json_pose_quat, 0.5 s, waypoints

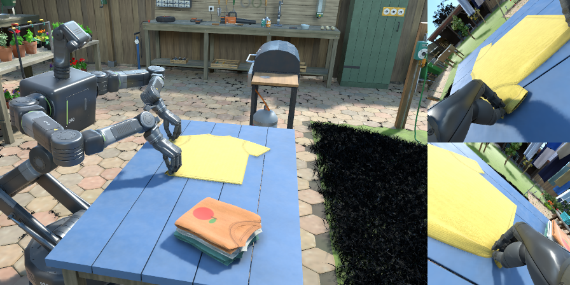R 573 -48 16, 0 0 -100, 99 14 0, 0, tips 15 39 125, 22 51 126, 3 50 125, -13 47 122, -27 49 109. L 446 228 16, 1 0 -100, -99 -15 -1, 0, tips 15 -40 125, 22 -50 126, 6 -50 125, -12 -47 122, -27 -49 110. Base. Camera 1117 -1185 708, -28 86 -42, 95 32 2
{"right": {"position": [0.573, -0.048, 0.016], "rotation": [0.001, 0.654, 0.756, 0.001], "gripper": 0.000, "thumb": [0.015, 0.039, 0.125], "index": [0.022, 0.051, 0.126], "middle": [0.003, 0.050, 0.125], "ring": [-0.013, 0.047, 0.122], "little": [-0.027, 0.049, 0.109]}, "left": {"position": [0.446, 0.228, 0.016], "rotation": [0.001, -0.758, 0.653, -0.003], "gripper": 0.000, "thumb": [0.015, -0.040, 0.125], "index": [0.022, -0.050, 0.126], "middle": [0.006, -0.050, 0.125], "ring": [-0.012, -0.047, 0.122], "little": [-0.027, -0.049, 0.110]}, "base": [0.000, 0.000, 0.000]}

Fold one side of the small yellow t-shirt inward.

{"right": {"position": [0.573, -0.049, 0.016], "rotation": [-0.006, 0.654, 0.756, -0.005], "thumb": [0.021, 0.082, 0.099], "index": [0.018, 0.026, 0.112], "middle": [0.005, 0.038, 0.119], "ring": [-0.013, 0.048, 0.122]}, "left": {"position": [0.447, 0.228, 0.022], "rotation": [-0.005, -0.757, 0.653, 0.004], "thumb": [0.021, -0.083, 0.099], "index": [0.018, -0.025, 0.112], "middle": [0.005, -0.038, 0.118]}}
